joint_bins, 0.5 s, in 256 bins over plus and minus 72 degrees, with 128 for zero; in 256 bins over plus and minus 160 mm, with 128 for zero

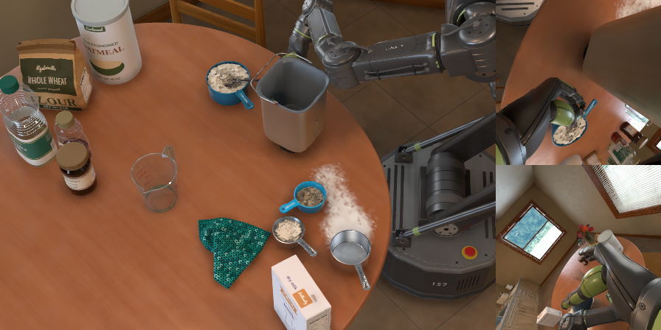R joints 71 54 -20 127 -98 67 -69, 410 -120 578, 14 97 -18, 99 -15 -7, 96, tips 15 -12 123, 21 106 124, 4 106 125, -13 107 122, -28 104 102. L joints 68 -1 -99 70 -145 105 100, 534 65 94, 80 58 -17, 33 -19 92, 0, tips 15 -41 123, 24 -53 124, 4 -53 124, -10 -43 56, -22 -42 50. Torso joints 425. Camera 306 1523 1734, 12 -58 -81, -99 -13 -6

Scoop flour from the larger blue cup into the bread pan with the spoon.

128 128 128 128 128 128 128 255 128 128 128 128 128 128 128 128 128 128 128 128 128 128 128 124 128 123 133 116 125 156 0 128 128 128 128 128 128 128 128 128 128 128 128 128 128 128 128
